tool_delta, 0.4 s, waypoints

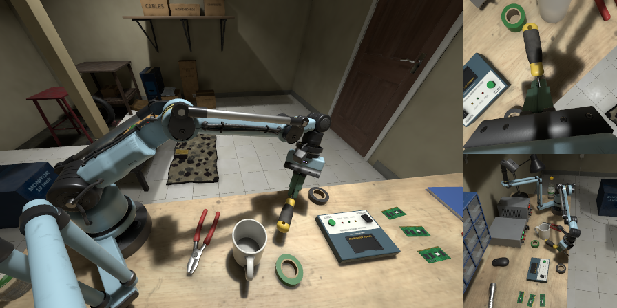R 189 409 317, -19 92 -36, -88 0 47, 5. Camera 477, 0 63 77, 100 0 0

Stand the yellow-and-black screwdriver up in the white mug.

R552507432491463534495
